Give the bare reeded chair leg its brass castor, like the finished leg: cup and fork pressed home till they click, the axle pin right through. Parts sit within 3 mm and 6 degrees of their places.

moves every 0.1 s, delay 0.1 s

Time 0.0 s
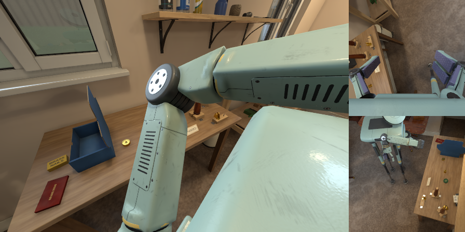C538 R580550279530586542523536410120e500528312

hold
B498498504
B492492515
B485484529
B478477542
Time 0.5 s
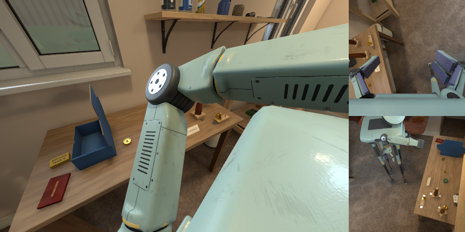C538 R580550279530586542523536410120e500528312

B473471553
B469465562
B467462566
B466460570
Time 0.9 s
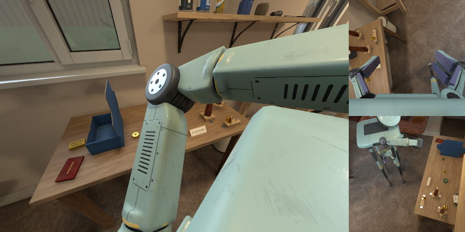C538 R580550279530586542523536410120e500528312

B466461569
B468464565
B472469556
B478475546
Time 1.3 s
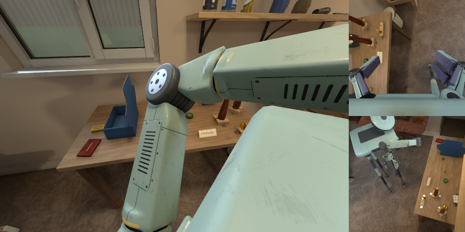C538 R580550279530586542523536410120e500528312

B483482535
B490489520
hold
hold
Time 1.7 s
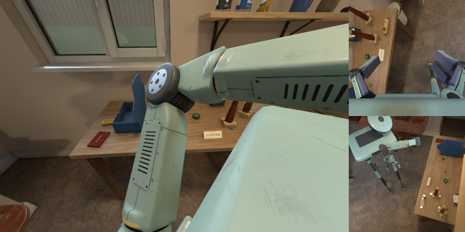C538 R580550279530586542523536410120e500528312

hold
hold
hold
hold
R501504513498496501460
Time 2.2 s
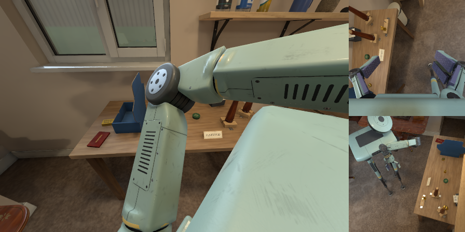C538 R580550279530586542523536410120e500528312

R501509527496491501460
R501514540495487501460
R501516547495484502460e492513509
R500516550495482502460e494512508
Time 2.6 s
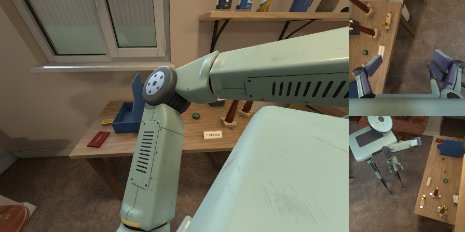C538 R580555292522589541536532412104e496532315

R499517550496482502460e494510507
R497517549497482502460e493509506
R496518550497481502467e496508505
R495517549499481501500e497508504
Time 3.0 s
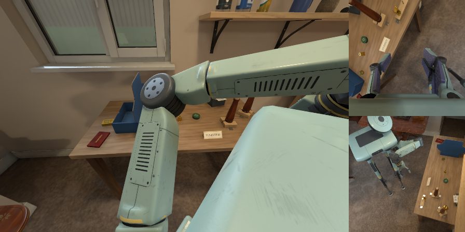C538 R580562314508592539558528423068e494536318

R494517548500481501500
R492517546501482501500
R490518545501482501500
R488518544502482500500
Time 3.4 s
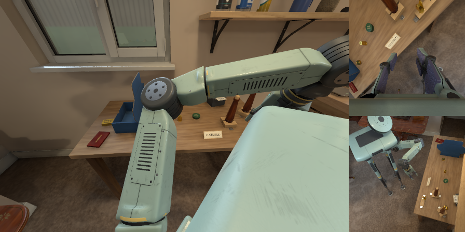C538 R577570335495592538577528442048e493539320

R487517543504482500500
R485517542505482500500
R484518541505482500500
R481518540506482499500
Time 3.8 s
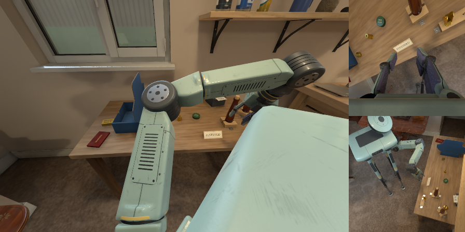C538 R570578354483590540589531467048e493542321

R479518537507483499500e493511505
R475518537508483499500
R474518534509484498500
R471518532509484497500
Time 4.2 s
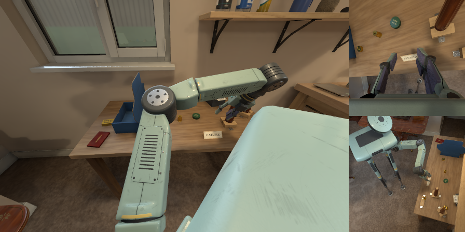C538 R560586371474586543595531495048e489547323

R468518530510485496500
R466517527511486496500
R463517525511486496500
R460518523512487495500
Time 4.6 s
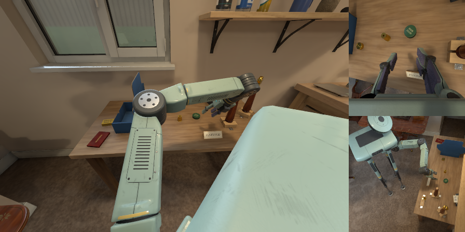C538 R546594384468581549595525522048e479550324

R457518520512487494500
R455517516512488493500
R454516514513490493500
R461513510511492494500
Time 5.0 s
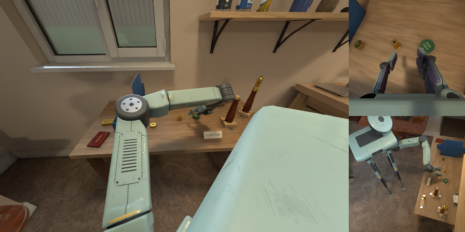C538 R527602392465574557590509543048e462554322

R470510506508494496500
R484505502504497498500e485506496
Re494505499
R500500500
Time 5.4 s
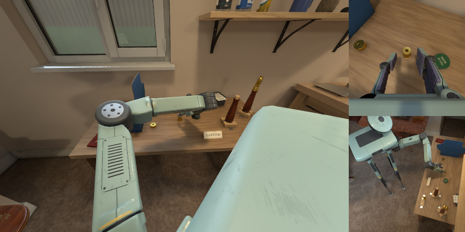C538 R516605395465570562587500549048e455557320

hold
hold
hold
R498507504
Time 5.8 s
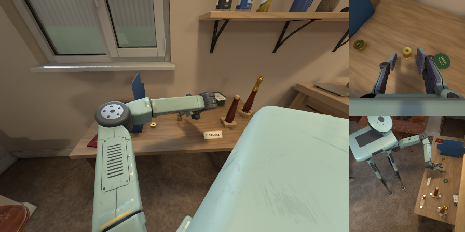C538 R516605395465570562587500549048e455557320

R496515508
R494521511
R494521511
R494517510500501500500
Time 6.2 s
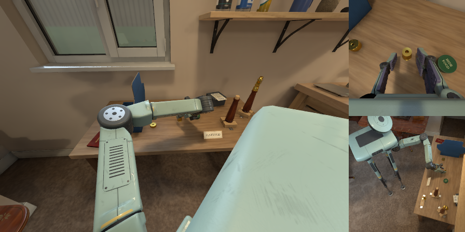C538 R514613399465570562587500549048e455561321

R496513507
R498507504
hold
hold
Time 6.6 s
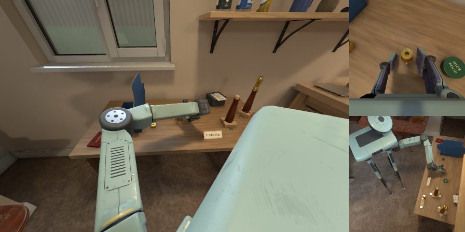C538 R512617401465570562587500549048e454563321

hold
R500500500500500500460
R500500500500500500460
R500500500500500500460
R500500500500500500460
R500500500500500500463
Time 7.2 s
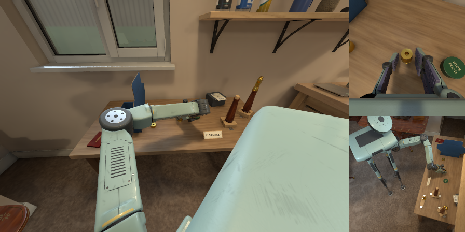C538 R513617401465570562587500549032e454563321

hold
hold
hold
hold
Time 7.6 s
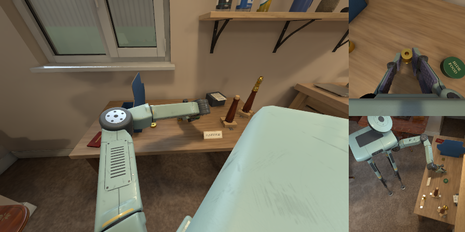C538 R513617401465570562587500549025e454563321

R500500500
hold
hold
R502487500
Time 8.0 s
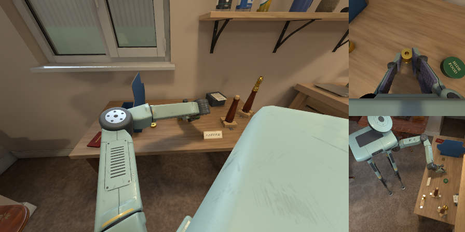C538 R512617401465570562587500549024e454563321

R506473498499502500500
R517464494498506499500
R528462491497510499500
R537466488496513499500
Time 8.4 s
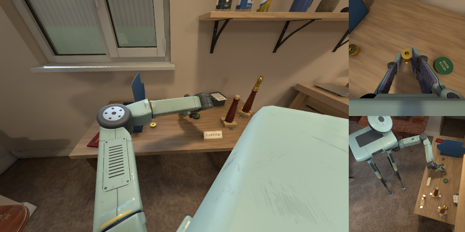C538 R518605399470572562590500543023e456557320

R542470486496515499500
R543473486497516499500
R544473486498517498500
R543472486499517498500
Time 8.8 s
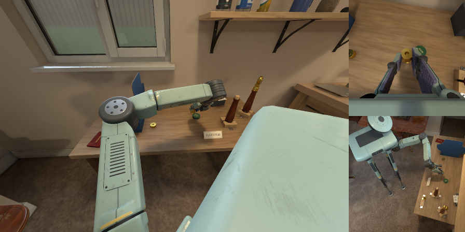C538 R536592393486576563598501521023e462551321

R543471486499517499500
R542471486499517500500
R542471486501518499500
R541470486502517499500
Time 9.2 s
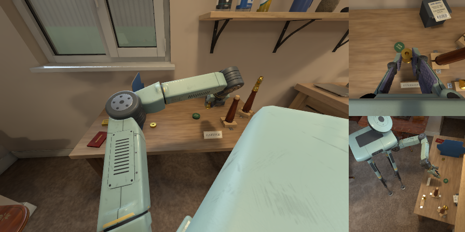C538 R553581387501577564600500498023e467548321

R541469486502517499500e518500504
R542468486503517499500e520506506
R539471487504516499500e519503504
R532476489504514500500e515496500
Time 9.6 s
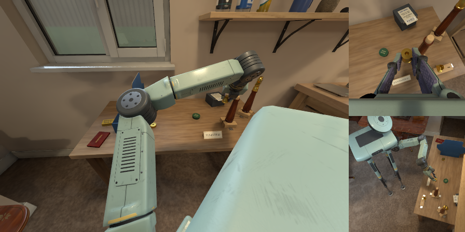C538 R573566380521575563595500469023e478547323

R524481492503510500500
R513489496502505499500
R504497498501502499500
hold
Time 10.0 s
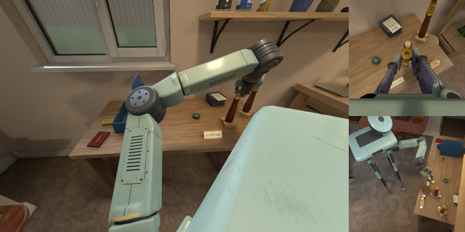C538 R582559377529572563591501458023e481546322

hold
hold
hold
hold
R505501510
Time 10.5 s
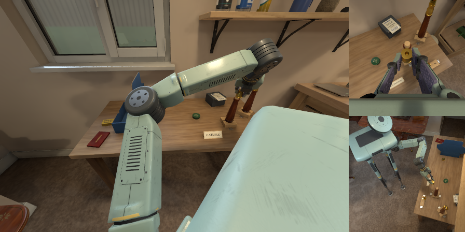C538 R582559377529572563590500457023e480546322

R510501520
R512503526
R512504525
R511507521
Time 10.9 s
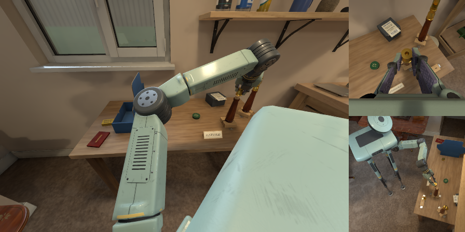C538 R587560387529572563590500457023e488547323

R507510514
R503511508
R501509502
R500509500
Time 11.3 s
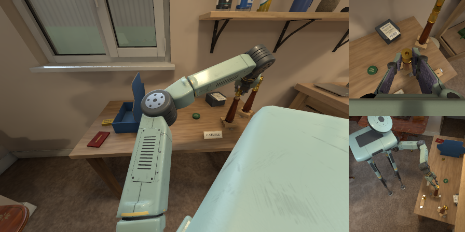C538 R589564391529572563590500457023e490549324

R500509500
R500506500
hold
hold
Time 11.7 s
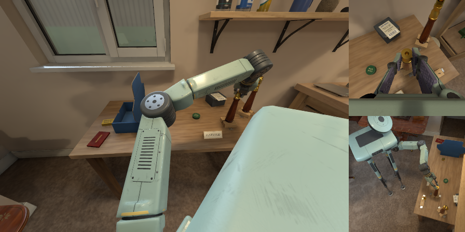C538 R589567391529572563590500457023e489551324

R500505500
R500510500499500501500
R500511500
R500513500498500501500
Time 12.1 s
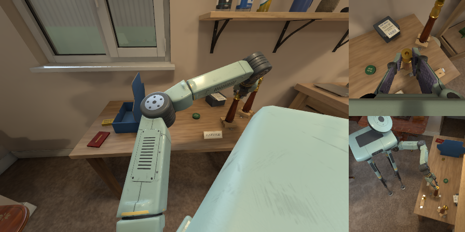C538 R589569392529572563590501457023e489552325

R500517501496500501500
R500522501495500502500
R500525501495500503500
R501527502494501503500
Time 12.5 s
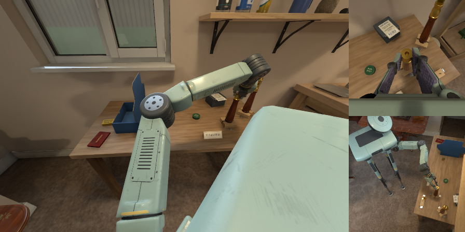C537 R589569392530571564590501457024e489552326

R501528501
R501526501494500503500
R500519501495500502500
R500511501496500502500
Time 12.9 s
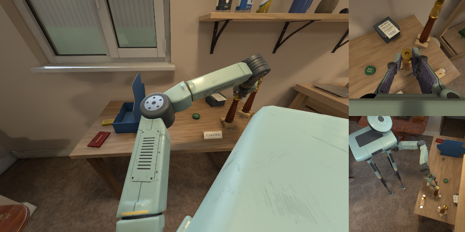C537 R589569392530571564590500457023e489552325

R500504501498500501500
R500499501
R500497500499500501500
hold
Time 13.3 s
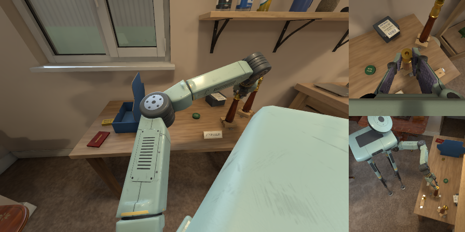C538 R589569391529572563590501457023e489551325

hold
R500499500500500500515
R500500500
R500502500
